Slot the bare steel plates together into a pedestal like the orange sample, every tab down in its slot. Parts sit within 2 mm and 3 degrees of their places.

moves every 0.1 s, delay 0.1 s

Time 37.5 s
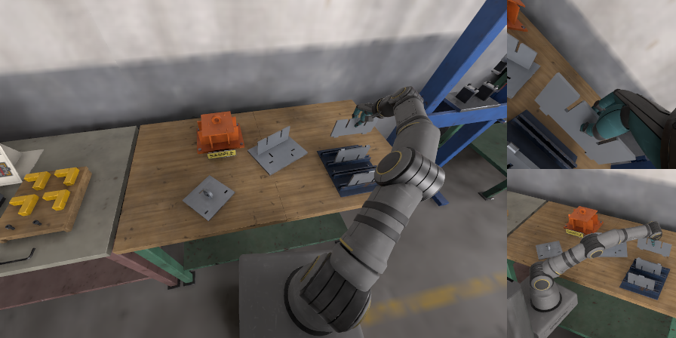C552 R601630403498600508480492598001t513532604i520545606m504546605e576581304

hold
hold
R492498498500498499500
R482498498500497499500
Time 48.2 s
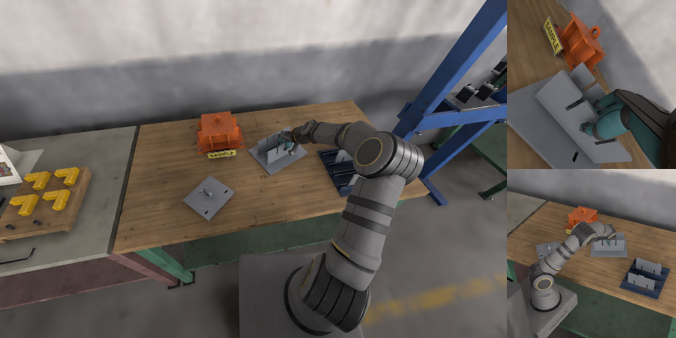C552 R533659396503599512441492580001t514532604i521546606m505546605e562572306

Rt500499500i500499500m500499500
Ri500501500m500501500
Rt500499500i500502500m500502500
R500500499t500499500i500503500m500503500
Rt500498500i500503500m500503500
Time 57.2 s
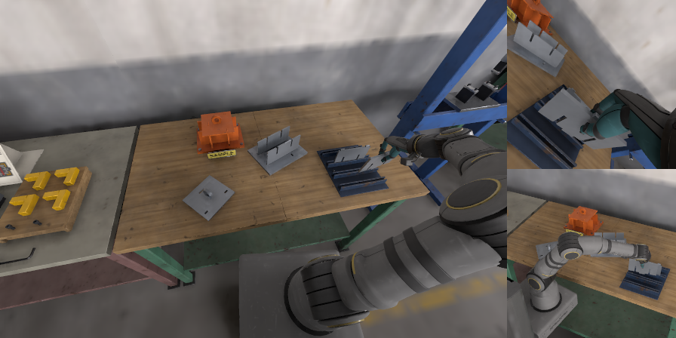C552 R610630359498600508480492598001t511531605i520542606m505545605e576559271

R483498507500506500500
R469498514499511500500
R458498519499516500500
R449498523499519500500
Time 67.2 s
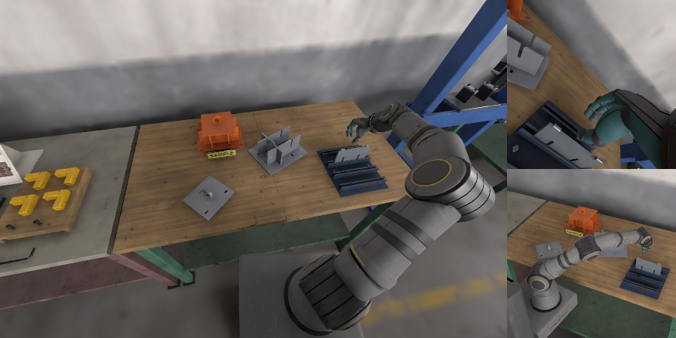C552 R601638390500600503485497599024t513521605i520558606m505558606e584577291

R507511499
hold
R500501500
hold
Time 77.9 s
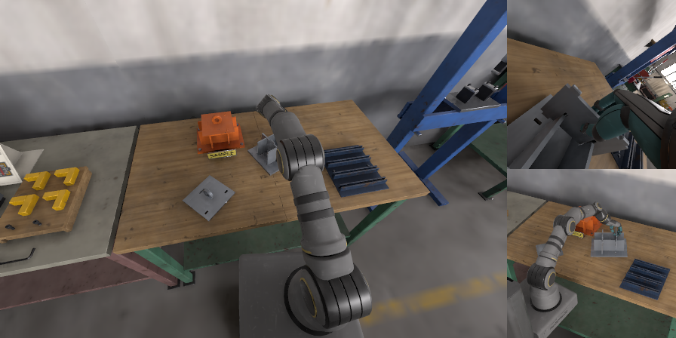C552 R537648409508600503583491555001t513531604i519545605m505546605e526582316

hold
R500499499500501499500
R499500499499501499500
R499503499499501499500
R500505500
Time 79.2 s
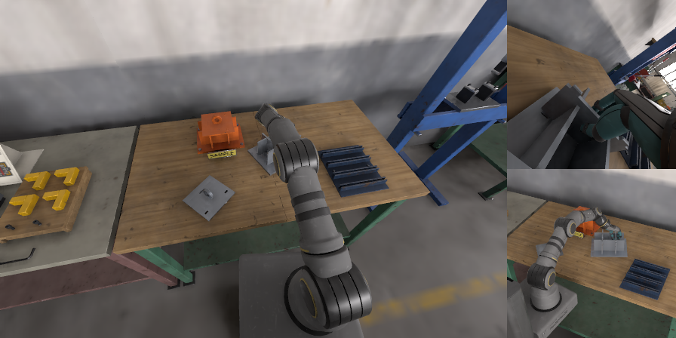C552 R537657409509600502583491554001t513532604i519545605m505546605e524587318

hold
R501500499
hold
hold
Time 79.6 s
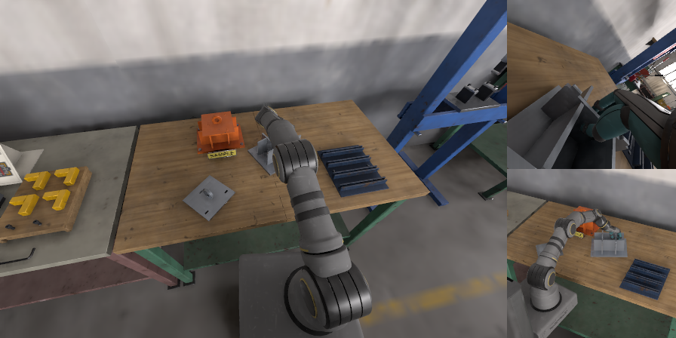C552 R537659409509600503583491554002t513531604i520545606m506546606e524588318

hold
R501500499t500508498i500496499m500496499
R501499499t499500500i500499500m500499500
Rt500499500i500501500m500501500
Rt500499500i500502500m500502500
Rt500498499i500502499m500502499
Rt500498500i500503500m500503500
Rt500495500i500506500m500505500
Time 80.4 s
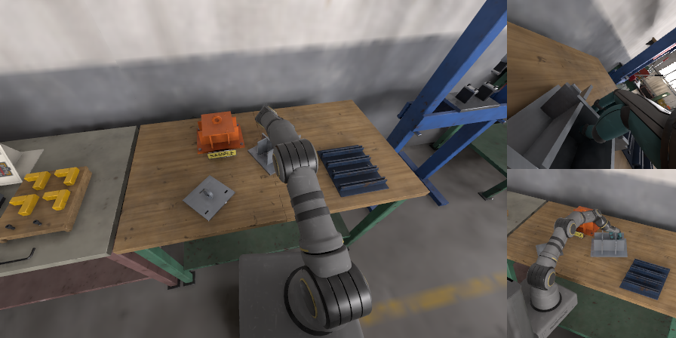C552 R537659409509600503583491554007t513529604i520548605m506548605e524588318

Rt500497500
Rt500498500m500503500
R500498500t500499500i500503500m500502500
R500492500t500495500i500505500m500505500
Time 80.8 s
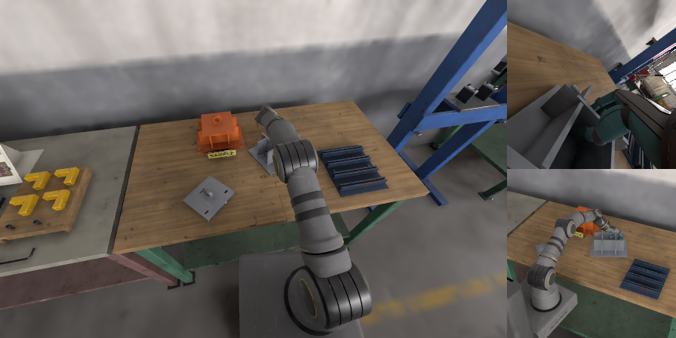C552 R537658409509600502583491554015t512525604i520554605m506553605e524588318

R501482500
R501467500
R501454500
R500446500
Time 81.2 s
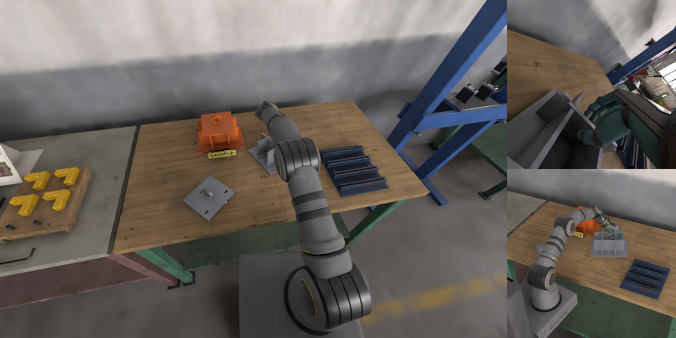C552 R537649409509600503583491554024t512521604i520557606m506557605e525583317

R501447500
R501458500
R501470500
R500484500
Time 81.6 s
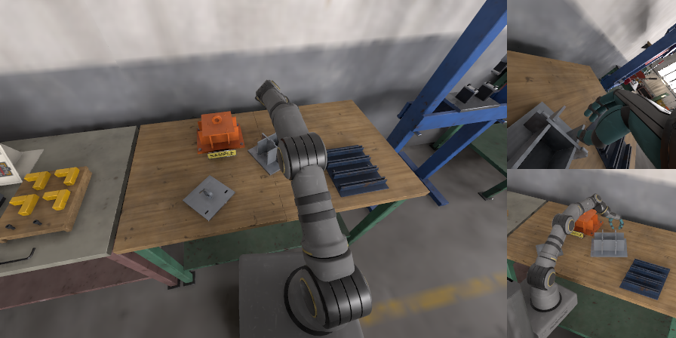C552 R537633409509600503583491554024t512521604i520557606m506557605e526579315

hold
R501499499
hold
hold
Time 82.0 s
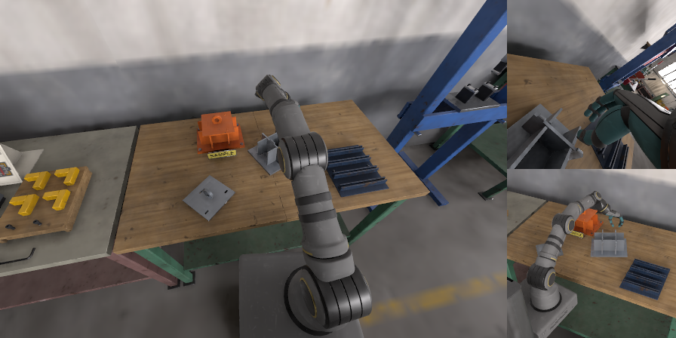C552 R537631409509600503583491554024t512521604i520557606m506557605e526579314

hold
R496499499
R484498496500499499500
R467497491500497498500
R448496484501494497500
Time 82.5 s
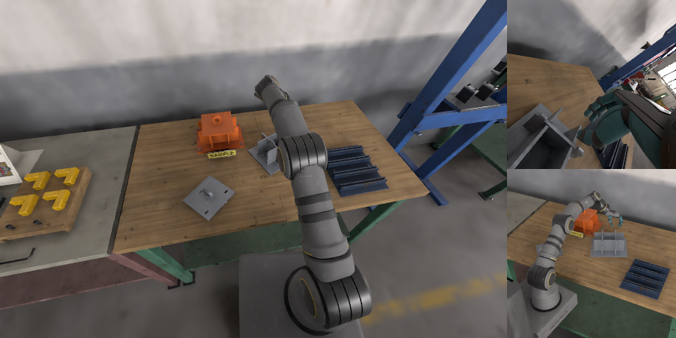C552 R534631408510599503583490555024t512521604i520557606m506557605e523578313

R433494476501492497500
R422492466502491496500
R416491456502491496500e463483467
R414490447503490496500e463481460
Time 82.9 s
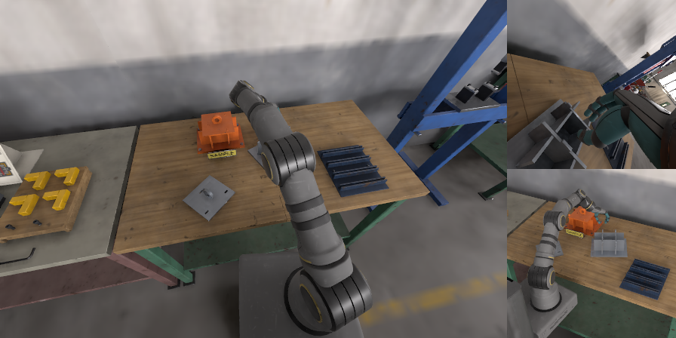C552 R510629399514599506577486562024t512521604i520557606m506557605e513572305

R417489439503490497500e466481455
R425489433504490497500e473481452
R435489430504490498500e480482451
R445491430504491499500e487483453
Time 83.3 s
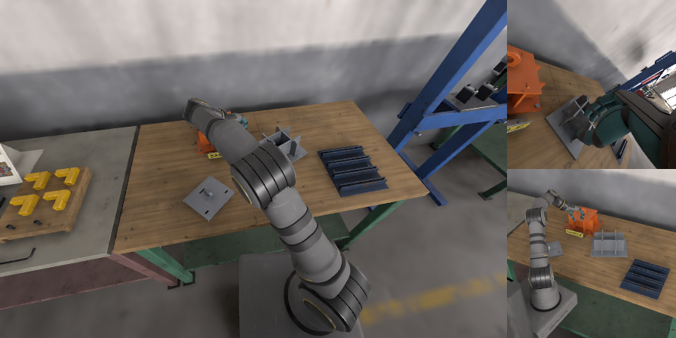C552 R480625377517598513568479571024t512521604i520557606m506557605e502565288

R457492435503492499500e493485457
R468494442503493500500e497487463
R477495452502495500500e500490470
R484496463501496500500e502493478
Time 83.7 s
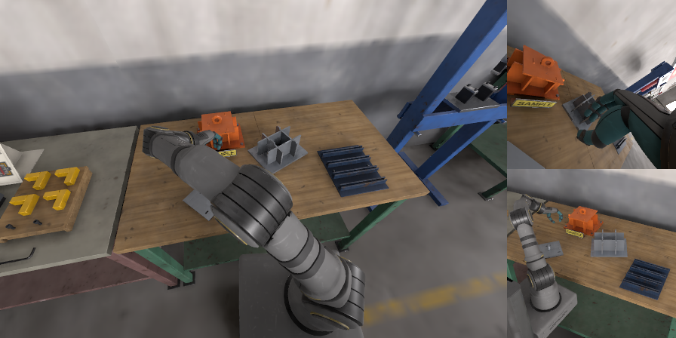C552 R464622353516597520559475577024t512521604i520557606m506557605e501560273

R491498477501498500500
R496499489
hold
hold
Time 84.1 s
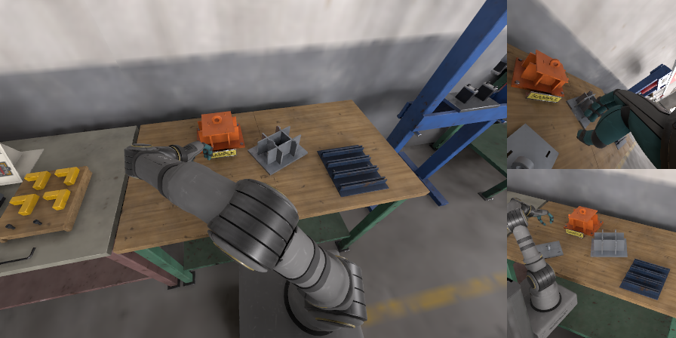C552 R461622346515596521558474577024t512521604i520557606m506557605e501559270

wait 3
R501500501
hold
hold
R500506500i500501500m500501500
R499514499t500495501i500505500m500505500
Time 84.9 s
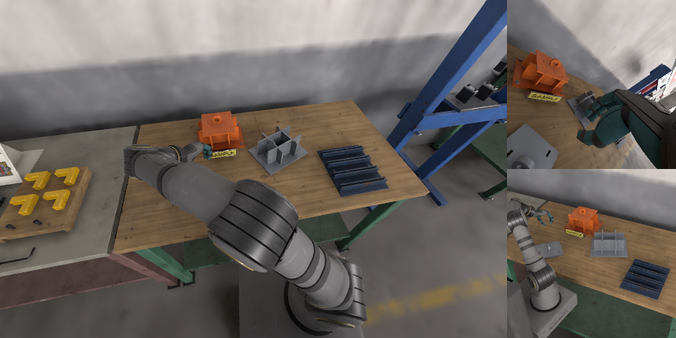C552 R461622346515597521558474577024t512521604i520557606m506557605e501559270

R496526497
R494536495t500496500
R493545493
R492550493
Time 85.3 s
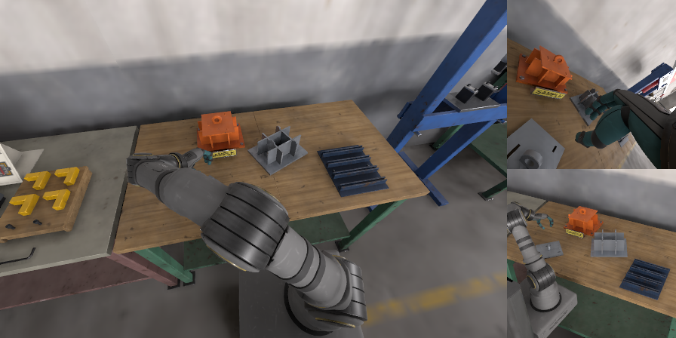C552 R459632345516596521558474577033t512517605i520562606m506562605e496563271

R492549493
R493544494
R495533495
R497522497
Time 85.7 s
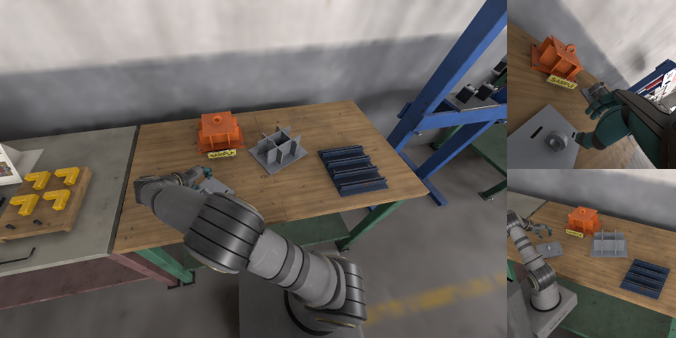C552 R456649343516596521558474577034t512516604i520562606m506562605e490570271

R499511498
hold
hold
hold
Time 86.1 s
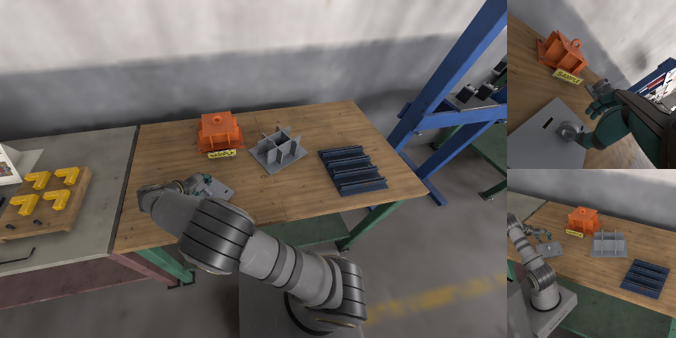C552 R456653342516597521558474577034t512516604i520562606m506562605e489572271

R502507503500499500500
R503517504
R505527506
R505531507t501503500i500497500m500497500
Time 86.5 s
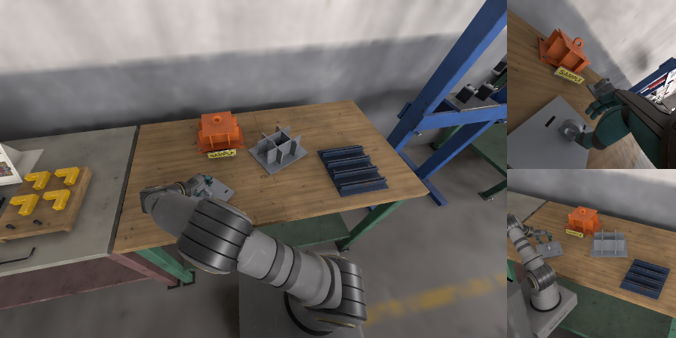C552 R457660343516596521557474578034t512516604i520562606m506562605e487574272

R505529507t501505499i500497499m500497499
R505523506t500502500i500498500m500498500
R504513504t500505499i500497499m500497499
Rt501510498i499495499m499495499
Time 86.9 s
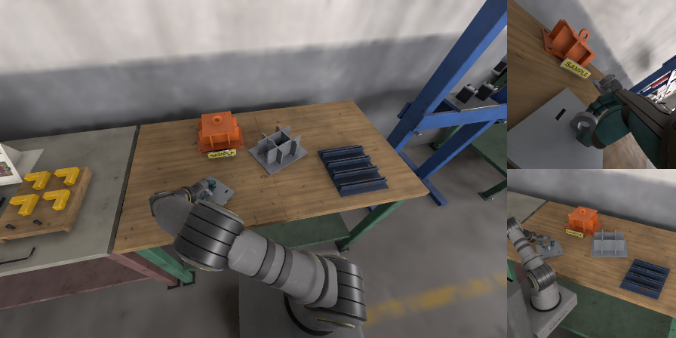C552 R458667345516596521557474578027t513520604i520559605m506559605e484579274

R501501501t500499500i500501500m500501500
Rt500498501i500500501m500499501
Rt499500502i501498501m500497501
Rt500502501
Rt500505500i500495500m500495500
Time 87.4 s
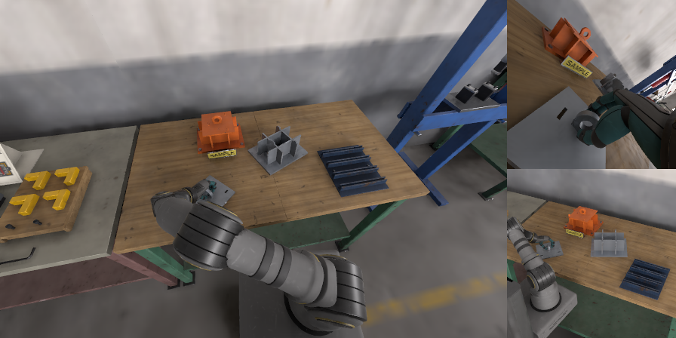C552 R458668345515596521557474578020t513523605i520556606m505555605e484579274

Rt500506500i500494500m500495500
Ri500494500m500495500
Rt500505500i500494500m500495500
Rt500505500i500494500m500494500
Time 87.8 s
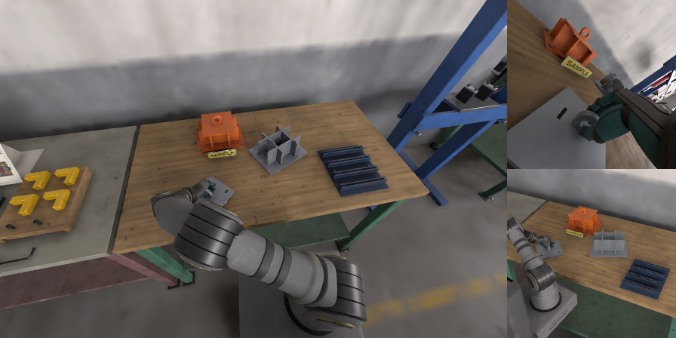C552 R458668345515596521557474578008t513529605i520549606m505549606e484579274

Rt500505500i500494500m500494500
Rt500506499i500499499m500499499
Rt500503500i499498499m500498499
Rt501513495i498491497m499493496
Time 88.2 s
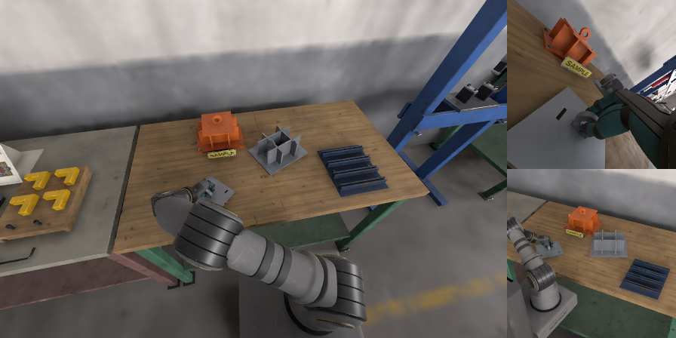C552 R458667345515596521557474578003t513532605i520548606m506547606e484579274

Rt503524488i496485494m499486493
Rt504532481i495480491m498482490
R501500500i496481491m498485491
hold
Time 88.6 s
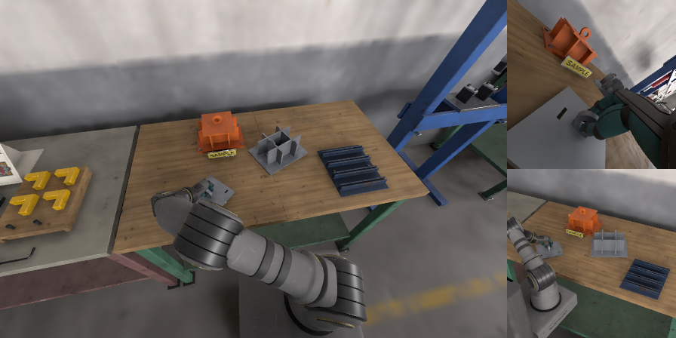C552 R458668345515597521557474578000t513532605i519545605m507544605e484579274

hold
R501491500
R501482500
R502468501
R504458502
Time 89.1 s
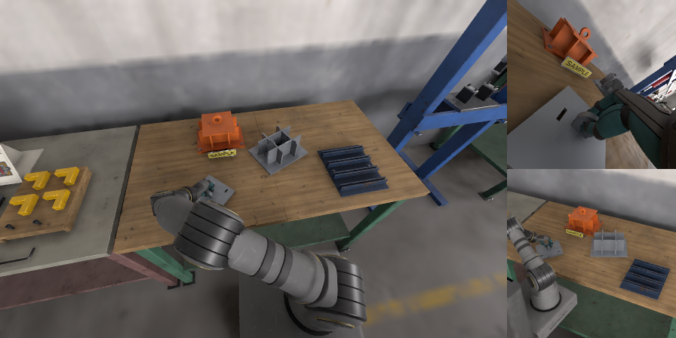C552 R458665345515597521557474578000t512536603i518542604m505543605e486576273

R508449506t505525486i497484492
R514443511500500500500m499489493
R519444515
R523448517
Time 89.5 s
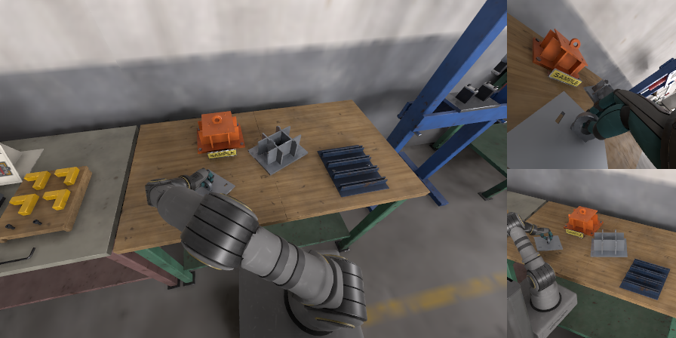C552 R462646348515597521557474578000t512537602i519542605m505541603e494566272

R520461515
R514472511
R507484506
hold
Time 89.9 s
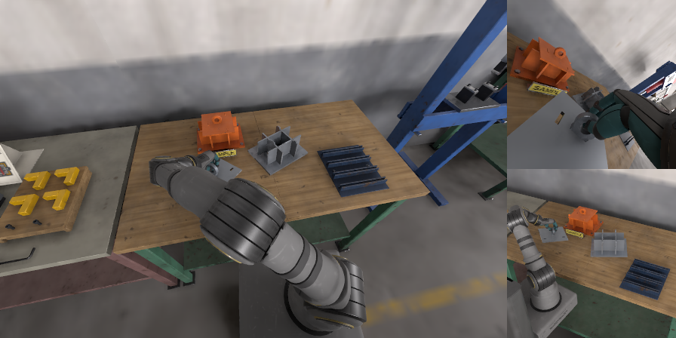C552 R467636352515597521557474578000t512537602i519542605m505541603e499561273

hold
hold
Ri496484491
hold
hold
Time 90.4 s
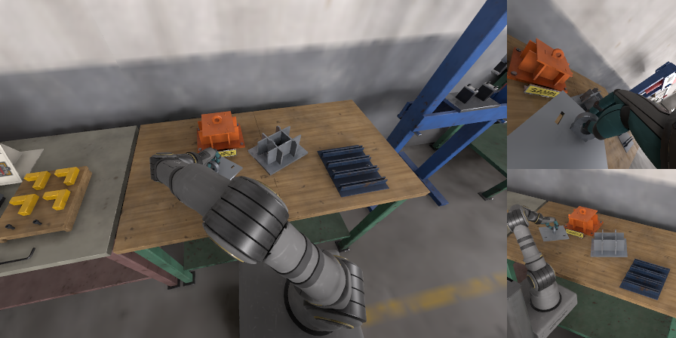C552 R467635353515597521557474578000t512537602i519542604m505541603e499561273

R501496499
hold
Rt505525487
hold
R501497499
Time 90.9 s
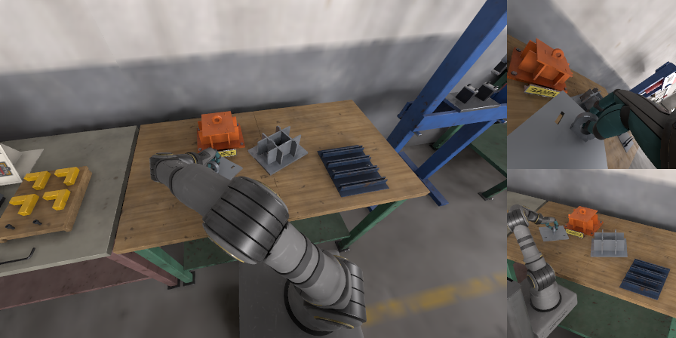C552 R467635353515597521557474578000t512537603i519542604m505540603e499561273

Rt505525486
R503496503500498500500i496484491
R507496510500496500500
R514495521501491500500
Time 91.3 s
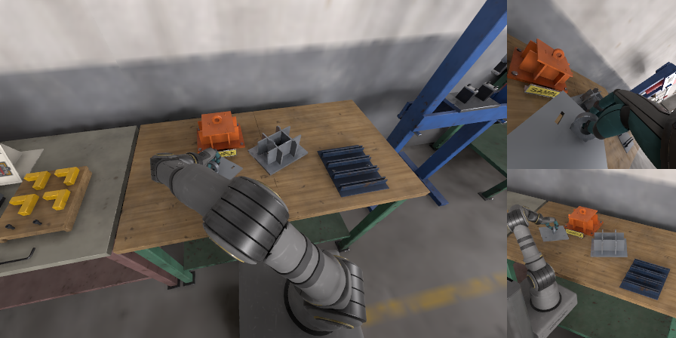C552 R468635354515596522555474579000t512537603i519542604m505540603e500561273

R522495533502486500500
R528494543503481500500
R531495549503479500500
R532495551504477500500
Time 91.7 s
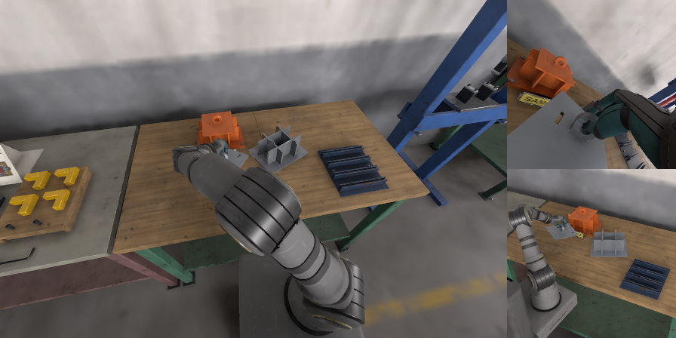C552 R476635368511596527538471588000t512537603i519542604m505540603e504559276

R534495550504477500500
R534494544504478500500
R532494535503481500500i496483491
R529494528503483500500
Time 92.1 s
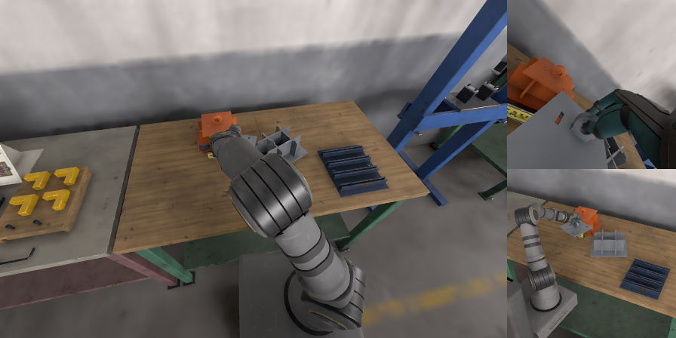C552 R487634385503594533513467593000t512537603i519542604m505540603e507558280

R528498521501486500500e499504509
R526498515501488500500e519496516
R523498512501490501500e539489522
R520494511502490501500
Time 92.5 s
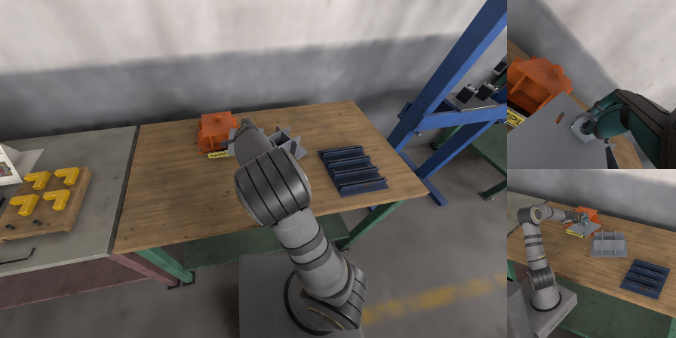C552 R495635391498594534499465594000t512537603i519542604m505540603e513558286

R519493512503490501500t505524487
R520494511502490501500
R523495510502489501500
R525496509501488500500
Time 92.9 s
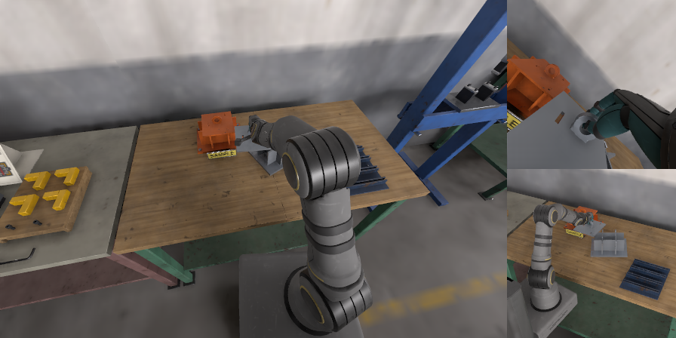C552 R503635396492593536486463592000t513537603i519542604m505540603e528556293

R525495508502488500500
R527494509502487501500i496482490
R531493509503486502500
R536491510503484502500
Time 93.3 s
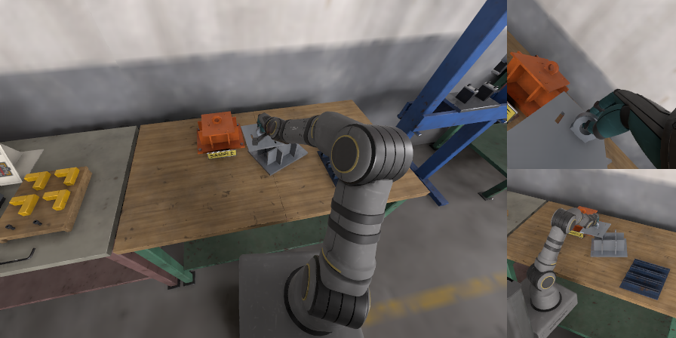C552 R511635399487592536473462588000t513537603i519542604m505540603e552560298

R541491511503482502500
R544492512503481502500
R538500510503484502500
R526509506503488502500
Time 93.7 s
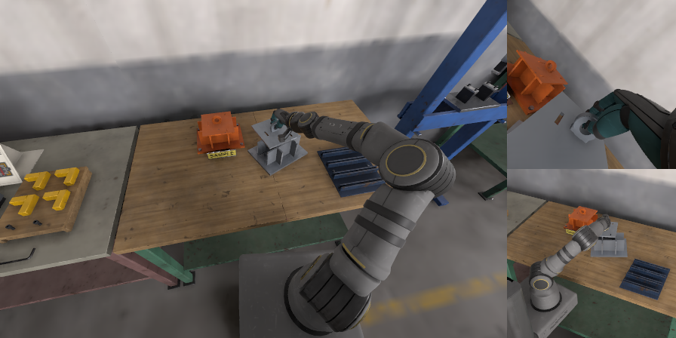C552 R525633403478591536457458580000t513537603i519541604m505539603e575573298

R511513502
R503511500
R501507499t506524487
R500506498
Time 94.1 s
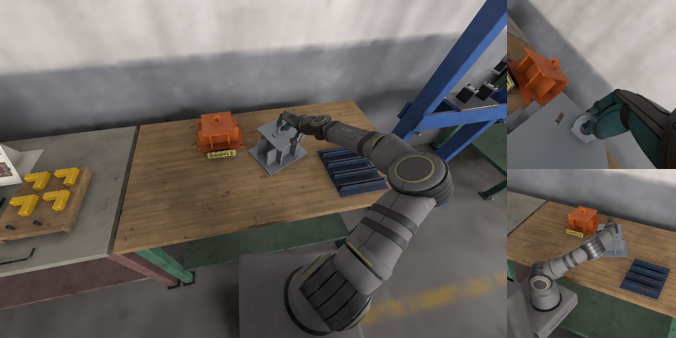C552 R528639404474590536453456576000t513537603i519541604m505539603e580580300

R500503499
R500500499
hold
hold
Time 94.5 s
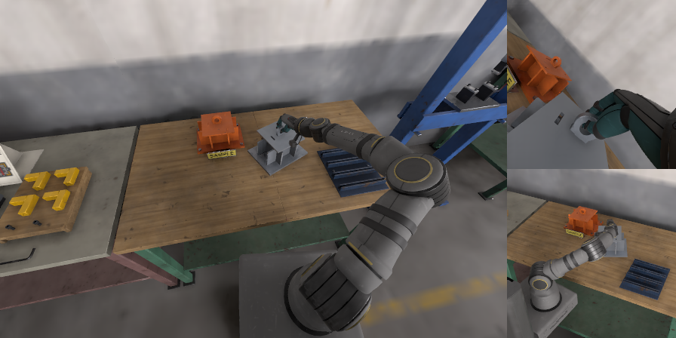C552 R528640404474590536453456576000t513537603i519541604m505539603e580582300

hold
hold
hold
R500495498
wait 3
